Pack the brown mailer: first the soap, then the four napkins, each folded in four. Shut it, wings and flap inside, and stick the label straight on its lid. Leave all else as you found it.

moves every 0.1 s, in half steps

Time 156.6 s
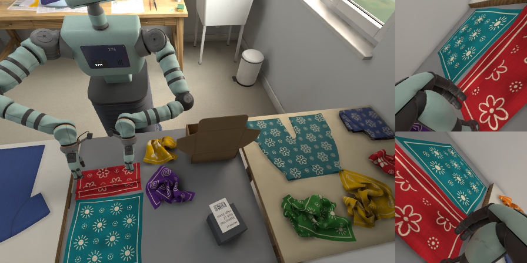C553 R381719351500600500520500402035t513511605i518559605m504559605e309644391 L432719362500600500480500598029t513480605i517436605m503441605e489678427

R498512518t500511500i500495500m500495500 L496510518t500497500i500507500m500505500
R499512515t500504500i500499500m500499500 L496510514i500506500m500502500
R500510511500498500500t501507499i500492499m500495499 L500512511t500497499i500501499
R500510506t500501500i500499500m500499500 L500512506t501490498i500506499m500504499
R499510504t500504500i500498500m500499500 L499510504500498500500t500499500i500501500m500501500e497498499
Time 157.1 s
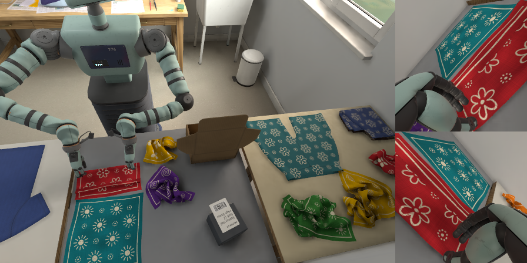C553 R380723354500600500521500402022t513520604i518554605m504555605e309647392 L431723365500600500480500598016t513474604i517445605m503445605e489681429

R499510503t501514497i500493498m500496499 L499510503t500502501
R501510502t500502500i500501500m500501500 L501510502m500498500
R501510502 L501510502t500503500
R501508502t499495501 L501506502
R501506502 L501506502
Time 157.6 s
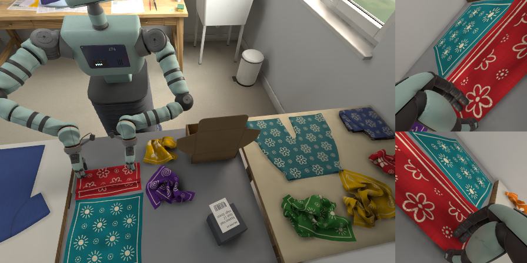C553 R380726354500600500521500402020t513523604i518555605m504556605e309649392 L431726365500600500479500598021t513478604i517444605m503444605e489681430

R501504502i500501500 L501504502
R499504503 L501504502
R499502503 L501502502
R501500502 L501500502
R501500502 L501500502
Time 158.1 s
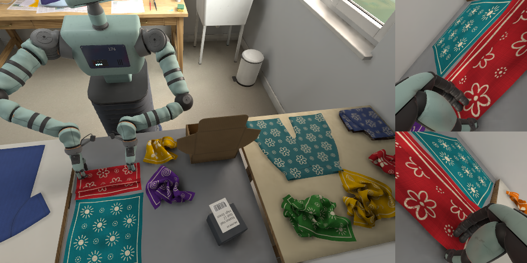C553 R380728354500600500521500402020t513523604i518556605m504556605e310650392 L431728365500600500479500598021t513478604i517444605m503444605e489682430

hold
Rm499500500
hold
Ri500501501m499500501 Li501500500
hold
Rt500502500i500499500m500498500 Lt500498500i500502500m500502500
Rt500504500i500495500m500495500 Lt500496500i500504500m500504500
hold
Rt500504500i500495500m500495500 Lt500496500i500504500m500504500
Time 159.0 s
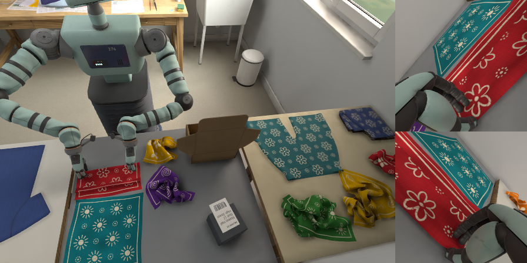C553 R380728354500600500521500402016t513525604i517553605m503553605e310651392 L431728364500600499479501598017t513476604i518446605m503446605e489682430

Rt500504500i500494500m500495500 Lt500497500i500504500m500504500
Rt500504500i500494500m500495500 Lt500497500i500504500m500504500
Rt500504500i500494500m500495500 Lt500496500i500505500m500504500
Rt500504500i500494500m500495500 Li500505500m500504500
Rt500504500i500494499m500495500 Lt500496500i500505500m500504500
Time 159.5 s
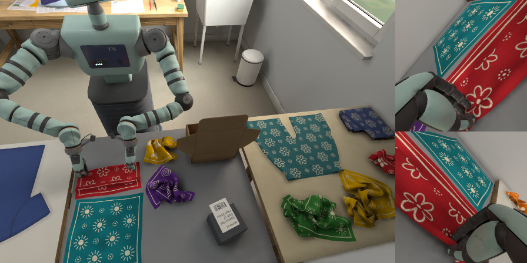C553 R380728354500600500521500402003t513530604i517546606m503546605e310651392 L431728364500600499479501598007t513471604i518452606m503452605e489682430

Rt500505500i500493498m500494500 Lt500496500i500506500m500505500
Rt500505500m500494500 Lt500496500i500506499m500505500
Rt500506500 Lt500496500i500507498m500505500
Rt500505498i500497499m501499499 Lt499495500i500506498m500505500
Rt501510497i499494498m501497499 Lm500505500
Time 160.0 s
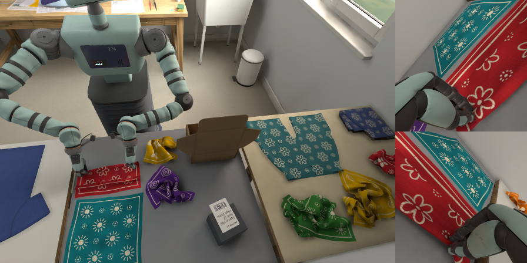C553 R380728354500600500521500402000t512531606i518543606m503540606e310650392 L431728365500600499479501598000t513467605i518459605m503458605e489682430

Rt501514495i499491497m501495498 Lt500494500
Lt500493499
L501502502t500493498i499502499
Lt501487496i498507497m501504498
Lt501486495i498509497
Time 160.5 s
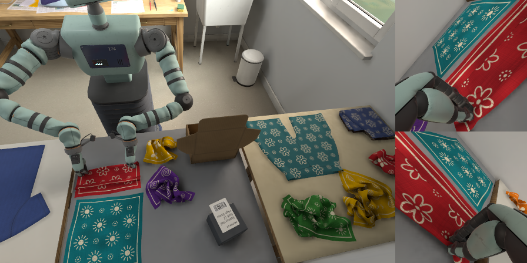C553 R380728354500600500521500402000t513531605i518541605m504539606e310650392 L431728365500600500479500598000t512464605i518458605m503461606e489682430

hold
hold
Lm500503498
hold
R501496502 L501494502
R500486500 L502484499
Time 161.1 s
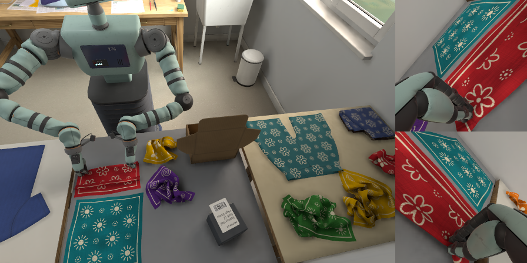C553 R380727354500600500521500402000t513531605i518541605m504539606e310650392 L431727365500600500479500598000t512463605i518458606m504463605e489682430

R501470496 L501470496
R502458495 L502458493
R503454490e502468493 L503454490
R503454484 L504456486
R503458480 L503458480t501500500i500501500m500496501
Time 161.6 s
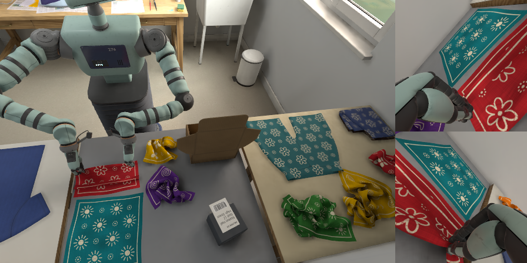C553 R381717350500600500521500402000t513531605i518541605m504539606e309644391 L432717361500600500479500598000t512463605i518458606m504463605e489678427

R506458475 L504458475
R506460475 L503460473m500496500e495470480
R505460473 L505460473t500499499m500498500
R506460475 L506460475
R505460477 L505460477t500498499i499503499
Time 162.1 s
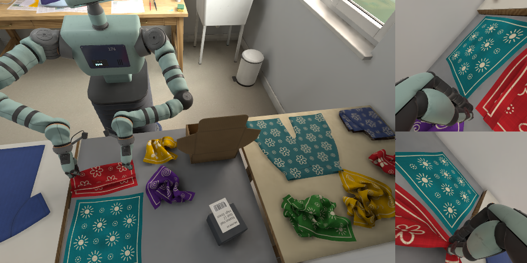C553 R382706342500600500521500402000t513531605i518541605m504539606e311637390 L433706353500600500479500598000t513464605i518456606m504459605e488671422

R505458477 L505458477t500497499
R504458475 L505458477i499504499m499500500
R503464480 L503464480m499500500
R504472486 L504472486i500503499m501500500
R502482493 L502482493500500500500t501498499i500502499m501500500
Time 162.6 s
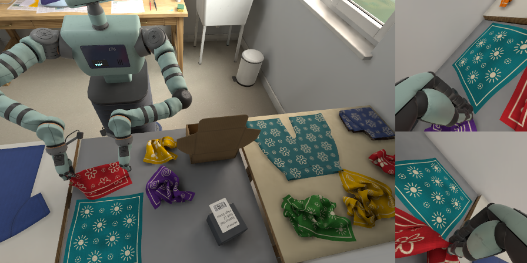C553 R383698337500600500521500402000t513531605i518541605m504539606e313633389 L435698348500600500479500598000t512464605i518458606m503459605e487666419

R502490499
L501496502i500501500
hold
Lt500496499
hold
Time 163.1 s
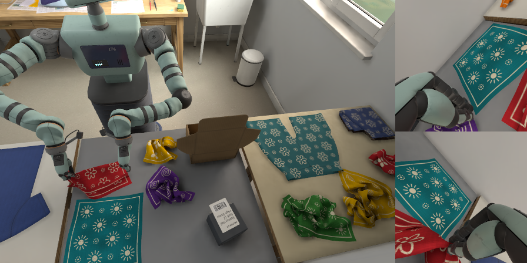C553 R383697336500600500521500402000t513531605i518541605m504539606e313632389 L435697347500600500479500598000t512465605i518457606m504459605e487665418

Lt500496499
Lt500497499
hold
hold
hold
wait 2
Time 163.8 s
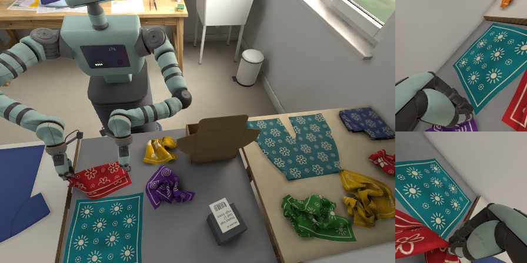C553 R383697336500600500521500402000t513531605i518541605m504539606e313632389 L435697347500600500479500598000t512465605i518457606m504459605e487665418

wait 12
Li501501500
hold
hold
hold
Lt500498499
hold
Li499501499
Li499502499
Lt500496499i499503499m500501500
L499498503
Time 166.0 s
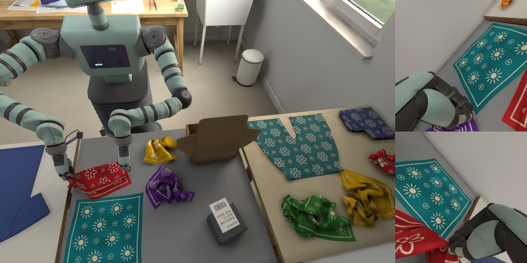C553 R383697336500600500521500402000t513531605i518541605m504539606e313632389 L435697347500600500479500598000t512464604i519457606m504459605e487665418

R495504504500496500500 L489500510500496500500t499501499i500499500m500497500
R489512506500492500500 L478504521500490500500t499510500i501490501m499488501
R482518510500490500500 L466512531500484500500t499517500i500483500m500484500
R477524512500486500500 L456518539500478500500t500516500i500484500
R476528510500484500500 L454522539500476500500i499490499m500490500
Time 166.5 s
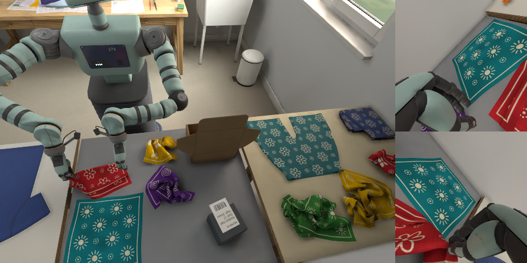C553 R380702338500600500529500404000t513531605i518541605m504539606e309635391 L428701353500600500468500595020t512477604i519444606m504446605e481669417

R478530510500484500500 L458526536500476500500
R482528508500484500500 L466530531500476500500
R484526508500486500500e489508506 L471530525500478500500
R486524507500490500500 L476532521500486500500t501500501
R487524507 L479536520i500501500
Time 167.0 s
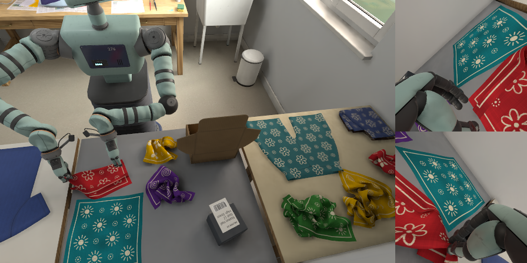C553 R375710339500600500541500409000t513531605i518541605m504539606e304638393 L418708360500600500450500587029t512482604i518440605m503440606e471676418

R487524505 L484538516e488512502
R489522504 L485540512t500499500e492508501
R493516505 L490534508
R495510504 L496524506
R497506503 L499512504
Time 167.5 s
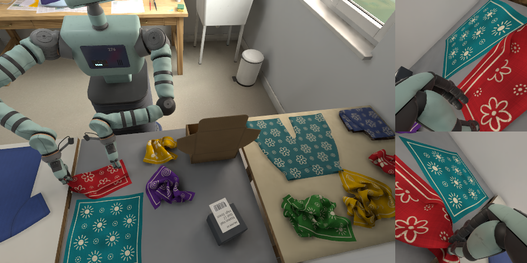C553 R372716340500600500541500409000t513531605i518541605m504539606e302641394 L414719363500600500449500586028t513481605i518441605m503440606e468679419

hold
hold
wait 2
R503496501
R505494502 L503496503
hold
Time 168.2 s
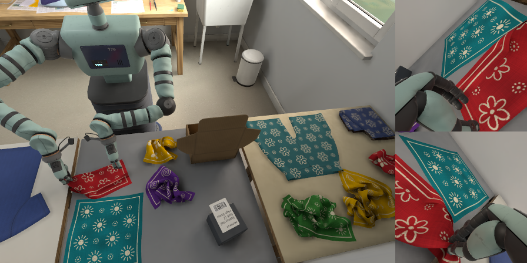C553 R372717340500600500541500409000t513531605i518541605m504539606e303642394 L414720363500600500450500586028t513481605i518441605m503440606e469679420

hold
hold
L499506503
L499516503
L499522504
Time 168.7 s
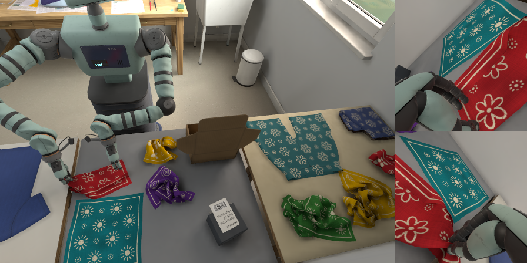C553 R372717340500600500541500409000t513531605i518541605m504539606e303642394 L414723363500600500449500586028t513481605i518441605m503440606e468680420

L499524504
L499520503
L501514502
L501508502
L501502502
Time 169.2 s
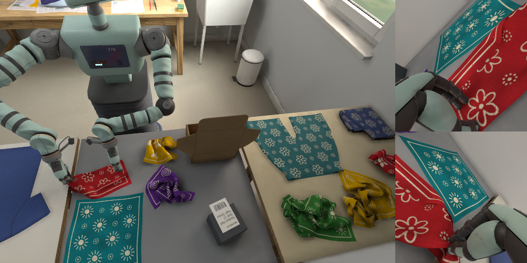C553 R372716340500600500541500409000t513531605i518541605m504539606e303642394 L414728363500600500450500586028t512481605i518441605m503440605e467681421

hold
hold
Lt500495500i500505500m500505500
hold
Lt500495500i500505500m500505500
Lt500495500i500505500m500505500
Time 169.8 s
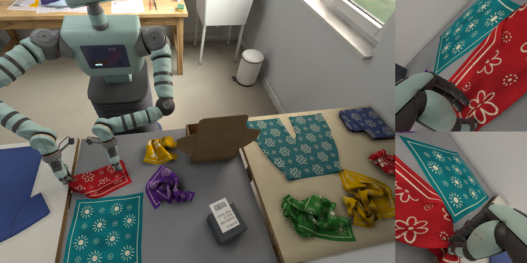C553 R372717340500600500541500409000t513531605i518541605m504539606e303642394 L414728363500600500450500586020t512477605i518445605m503445605e467681421

L503502503t500495500i500505500m500505500
Lt500495500i500506500m500505500
Lt500494500i500506500m500505500
L501502504t500494500i500506500m500505500
Lt500494500i500507500m500505500
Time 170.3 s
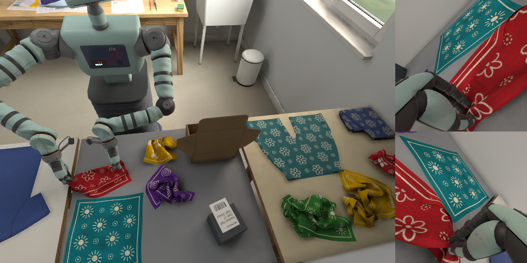C553 R372717340500600500541500409000t513531605i518541605m504539606e303642394 L414728363500600500450500586007t512471605i518451606m503451605e467681421

Lt500494500i499507499m500505500
Lt500494500i499508498m500506500
Lt500493500i500508498m500506500
Lt501497499i500507498m500506499
Lt501493498i500504499m500503499
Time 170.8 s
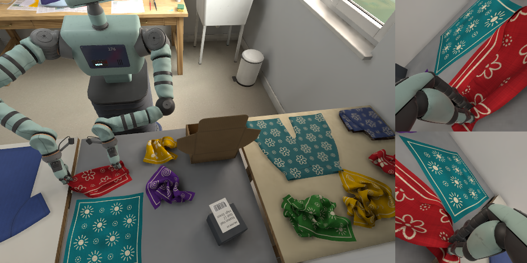C553 R372716340500600500541500409000t513531605i518541605m504539606e303642394 L414727363500600500450500586000t512468606i519457606m503457607e467681421

Lt501486496i498508497m501506497
Lt502482495i498509496m501506497
hold
Li499510496
hold
L503504501
hold
L504498501
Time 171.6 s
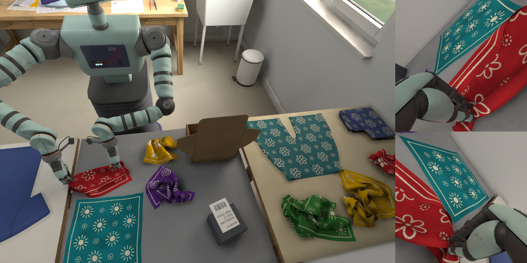C553 R372716340500600500541500409000t513531605i518541605m504539606e303642394 L414727363500600500450500586000t512466606i518456606m504457607e467681421

R503494501 L506490500
R503490501500502500500 L512478498500502500500
R505488502 L518464498500504500500
R508488506498506501500 L522458497500510500500e529478492
R512488509498510501500 L527462493500516500500e537472491
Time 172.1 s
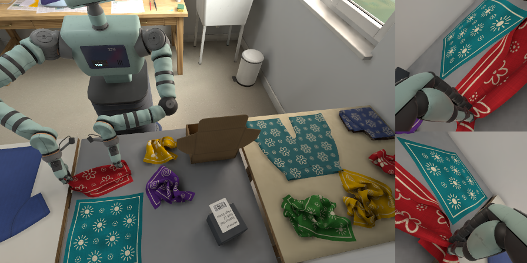C553 R373715340500600500540500408000t513531605i518541605m504539606e303641394 L417722362500600500452500588000t512466606i518456606m504457606e472679420

R513488508500510500500 L531466487500518500500
R518488509500510500500 L535470486500520500500
R518490509500510500500 L533474484500518500500
R516492509500508500500 L528480488500514500500
R511494507 L519488493500510500500
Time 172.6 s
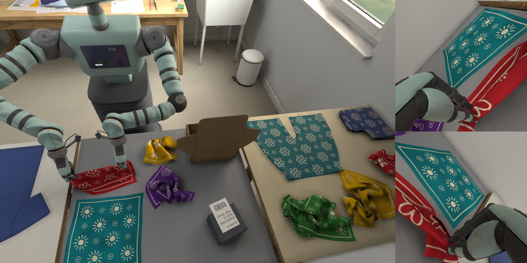C553 R377713342500600500531500405000t513531605i518541605m504539606e306641392 L425714358500600500468500595000t512466606i518456606m504457606e482673420

R504496505500502500500 L510494499
hold
hold
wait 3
L501498502
R498498501 L499500503
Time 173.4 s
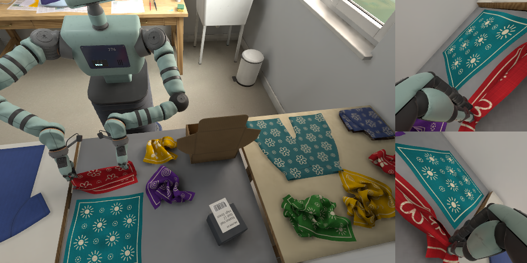C553 R378713342500600500530500405000t513532605i518541605m504539606e306641392 L427714357500600500470500595000t512466606i518456606m504457606e483672420

hold
hold
hold
hold
R506484500500502500500 L509484497500502500500
R512472498500506500500 L518468490500506500500
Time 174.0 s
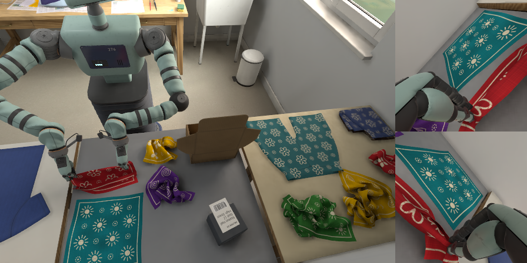C553 R378711342500600500528500404000t513532605i518541605m504539606e306641392 L427712356500600500471500596000t512466606i518456606m504457606e484672420

R518456496500510500500 L528454482498510501500
R521444495500512500500 L534442475498512501500
R523438492499512503500 L533436474500512500500
R521438493499510503500e526464489 L531438474500510500500
R514446493500508500500 L524448477500508500500
